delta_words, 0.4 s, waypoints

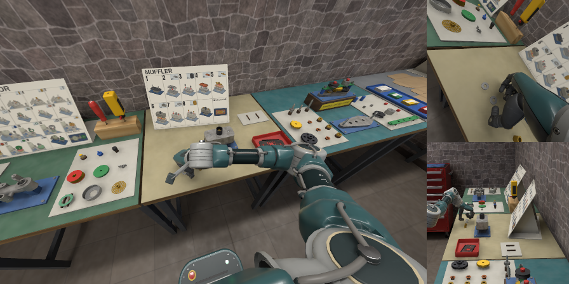R -121 533 305, 0 100 0, -71 0 70, 22, tips 17 21 107, 17 72 108, 6 44 75, -10 40 66, -21 39 60. Base. Head -16 49. Camera 547, 0 75 66, 100 0 0

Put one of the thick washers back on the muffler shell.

R left 2 down 17 away 1 close 3t500502500i500498500m500500499r500500500l500500500 B500500500 E500500
